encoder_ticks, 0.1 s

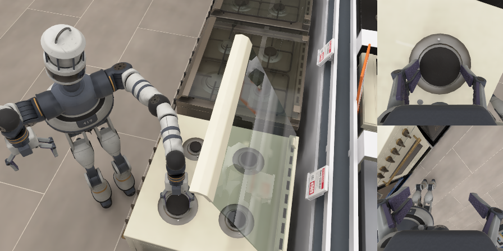R joints 170 38 65 85 -45 -111 45, 344 -220 272, 0 0 -100, 0 -100 0, 120. L joints 122 14 71 36 -67 -78 -9, 624 171 32, 21 -12 -97, -49 -87 0, 90. Torso joints 402. Camera 1131 -53 1303, -51 28 -81, 49 87 -1
3980,2481,2793,3019,1542,788,2562,120,3432,2208,2858,2458,1281,1157,1944,90,402

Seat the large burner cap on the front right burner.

3980,2481,2793,3018,1542,788,2562,120,3432,2213,2857,2467,1280,1162,1948,80,402
